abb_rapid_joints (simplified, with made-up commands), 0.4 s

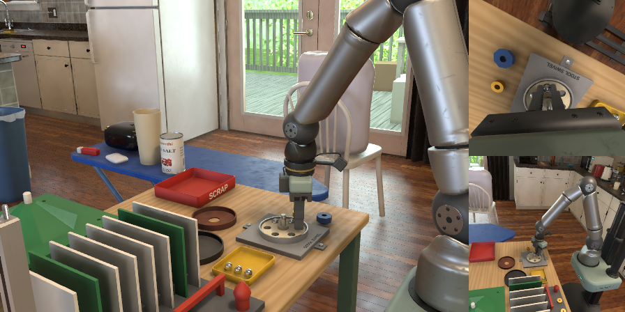R joints 24 15 12 132 -5 33 -39, 396 -87 39, 0 0 -100, -50 86 0, 15. Torso joints 365. Base. Camera -58 817 533, 54 -78 -32, -83 -56 -2
MoveAbsJ [24.2,15.3,11.5,131.5,-5.4,33.3,-38.7], v10, fine, tool0;
g_MoveTo 14.7;
Set_torso [364.8];
Set_base [0.0,0.0,0.0];

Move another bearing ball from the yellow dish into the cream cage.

MoveAbsJ [24.1,15.5,11.5,131.8,-5.5,32.9,-38.5], v10, fine, tool0;
g_MoveTo 29.7;
Set_base [0.0,-0.1,0.0];
